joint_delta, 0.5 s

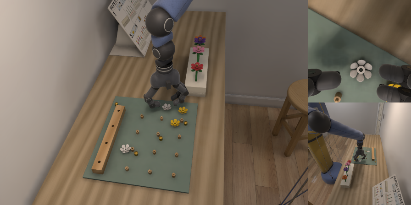R joints 85 27 -120 96 -59 -7 -60, 718 -129 38, -1 0 -100, -79 -61 0, 48, tips 0 -36 158, 15 35 160, -15 35 160. Torso joints 901. Base. Camera 427 575 817, 31 -63 -71, -92 -38 -6

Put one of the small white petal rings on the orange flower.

R485498496488511493491482t500509500i500490500m500490500 B500500500
